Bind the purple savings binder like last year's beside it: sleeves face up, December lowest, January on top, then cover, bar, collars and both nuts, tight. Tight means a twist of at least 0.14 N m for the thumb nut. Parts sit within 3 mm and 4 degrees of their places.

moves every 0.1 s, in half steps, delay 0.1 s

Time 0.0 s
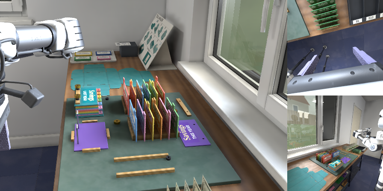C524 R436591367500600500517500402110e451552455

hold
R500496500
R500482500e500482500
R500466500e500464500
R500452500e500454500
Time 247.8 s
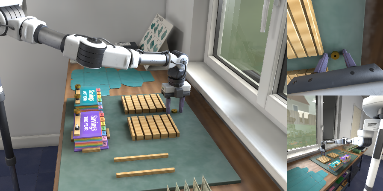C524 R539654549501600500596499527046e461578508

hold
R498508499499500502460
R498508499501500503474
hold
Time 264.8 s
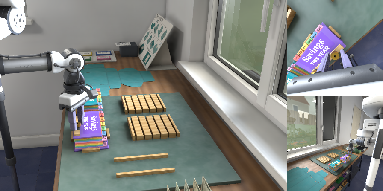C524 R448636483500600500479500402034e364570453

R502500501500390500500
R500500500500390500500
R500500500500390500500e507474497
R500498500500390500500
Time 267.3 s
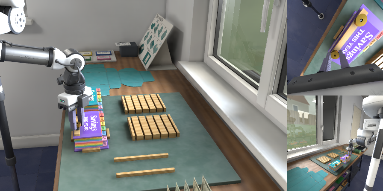C524 R448636483500600500578500563025e368555451

R500500500500610500500e497516501
R500500500500612500500
R502500501500612500500
R502500501499610502500e500520500
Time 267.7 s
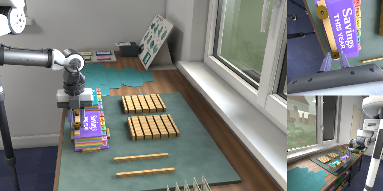C524 R448636483500600500600500495025e366560452

R502500501500610500500
R502500501500610500500
R502500501500612500500e501520503
R503500499500612500500
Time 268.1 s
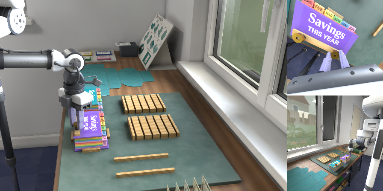C524 R448636483500600500563500422025e365564452

R503500499500610500500
R503500499500610500500e498526503
R503500499500612500500
R503500499500612500500
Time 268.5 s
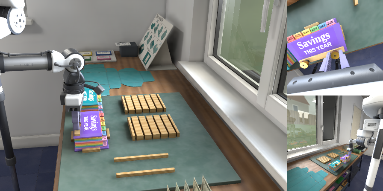C524 R448636484499600500485500401025e365570453

R504500498500612500500e495526504
R504500498500610500500
R504500498498610499500
R502500497498612499500
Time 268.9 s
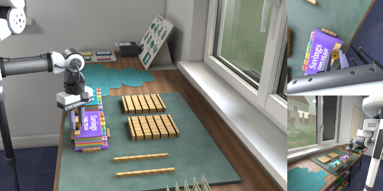C524 R448636484499600500416499445025e364576454

R502500497498612499500e495532509
R502500497498612499500
R502500497498610499500
R500500496500610500500e495534511
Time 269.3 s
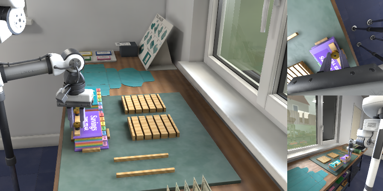C524 R448637484500600500403500525025e363585457

R500500496500606500500
R500498496499572502500
R500498496499532502510
R500498496499510502509
